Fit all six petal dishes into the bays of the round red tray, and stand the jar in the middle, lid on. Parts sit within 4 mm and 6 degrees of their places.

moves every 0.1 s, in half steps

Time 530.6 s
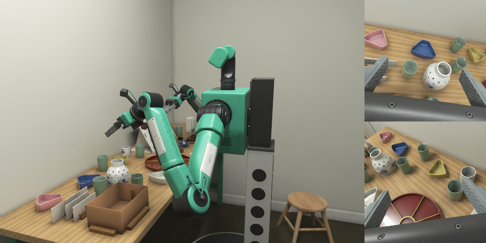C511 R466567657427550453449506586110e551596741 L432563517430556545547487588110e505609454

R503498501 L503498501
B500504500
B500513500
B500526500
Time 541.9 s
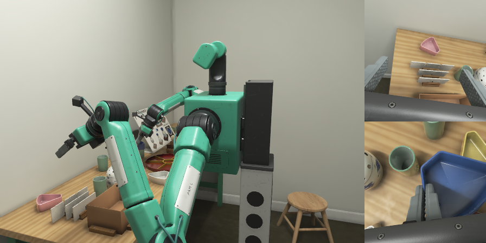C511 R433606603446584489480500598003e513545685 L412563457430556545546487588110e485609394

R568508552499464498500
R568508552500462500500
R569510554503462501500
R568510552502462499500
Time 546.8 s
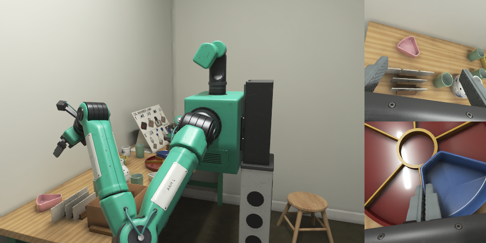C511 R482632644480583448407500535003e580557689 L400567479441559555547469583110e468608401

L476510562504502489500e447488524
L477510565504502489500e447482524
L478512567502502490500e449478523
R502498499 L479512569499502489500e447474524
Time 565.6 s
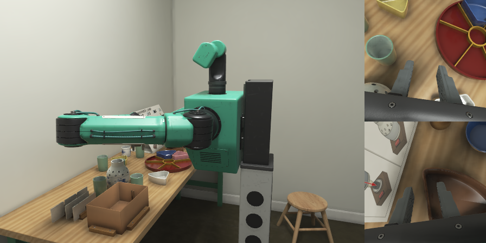C511 R470627688496582557600500507036e554555693 L440602579489576564598499518036e412550458

Re497500497 L448488445498462501500e508492450
L447488443500462500500e511496451
L445488442500462500500e511500451
L446492441498462501500e510498460
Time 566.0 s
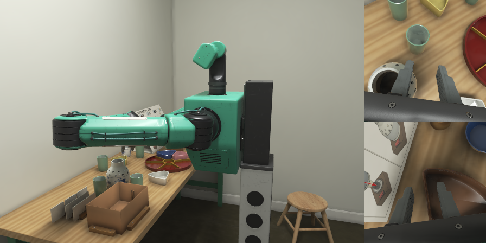C511 R470627688496582557600500507036e554555693 L430600569473576559591499542036e415549448

L445492442498462501500e511496462
L446492441500462500500e514496463
L448492440500462500500
L448492440500462500500
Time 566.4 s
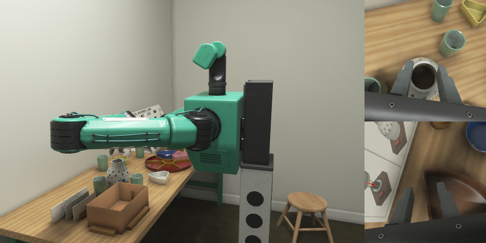C511 R470628688496582556600500507036e554556693 L417599554456577547573499568036e418548439

L448494440498462501500
L449498442498464501500
L454500448500468500500e510500473
L466504459500474500500e507498481
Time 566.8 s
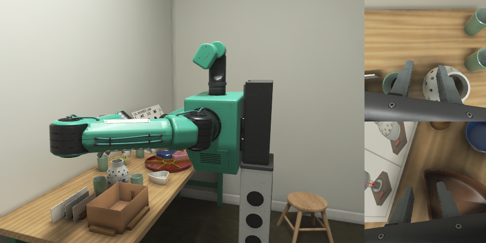C511 R470627688496582557600500507036e554555693 L406598543446577534553499585036e420548433

L478508471501482502500
L491510484501490502500
hold
L501500497
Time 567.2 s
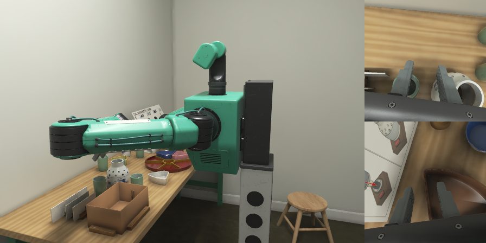C511 R470627688496582557600500507036e554555693 L403600539443576529545499589036e421549431

hold
hold
R501506497500502500500
R504516498
R504526498501502502500
